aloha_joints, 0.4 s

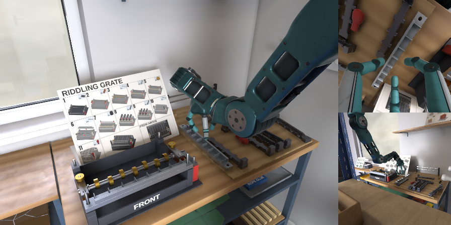R joints -23 21 79 -48 -99 -95, 497 66 96, 4 -13 -99, -33 94 -13, 52, tips 0 -35 152, 29 17 152, -29 17 153. Torso joints 780. Base. Camera -205 324 562, 87 -15 -46, -18 -98 -1
[-0.397, 0.360, 1.375, -0.844, -1.729, -1.653, 0.35, 0.000, -0.035, 0.152, 0.029, 0.017, 0.152, -0.029, 0.017, 0.153, 0.780, 0.000, 0.000, 0.000]

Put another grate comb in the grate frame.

[-0.391, 0.376, 1.229, -0.839, -1.656, -1.536, 0.35, 0.000, -0.035, 0.152, 0.030, 0.017, 0.153, -0.030, 0.017, 0.153, 0.780, 0.000, 0.000, 0.000]
